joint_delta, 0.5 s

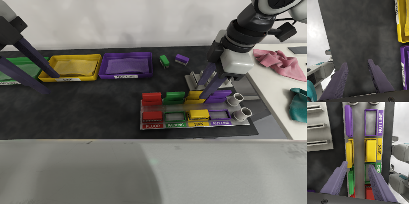R joints 97 50 -82 122 101 -96 -10, 371 -178 157, 1 4 -100, -99 12 -1, 52. L joints 106 70 -78 121 109 -110 -35, 347 311 222, 0 0 -100, 100 1 0, 50. Torso joints 363. Base. Head 0 60. Camera 137 0 465, 50 0 -87, 0 -100 0

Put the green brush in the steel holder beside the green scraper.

R480420495331452543586500 L499501500501500501500500 B500500500
